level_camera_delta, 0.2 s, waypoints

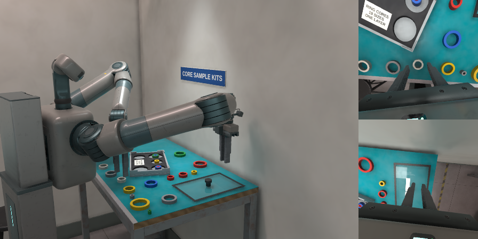R 198 484 1328, 0 100 0, 45 0 -89, 22. L -276 564 1387, 0 100 0, 68 0 -73, 61. Camera 612, 0 22 98, 100 1 0

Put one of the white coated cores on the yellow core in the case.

R500500500500499499500 L499526499500500500500
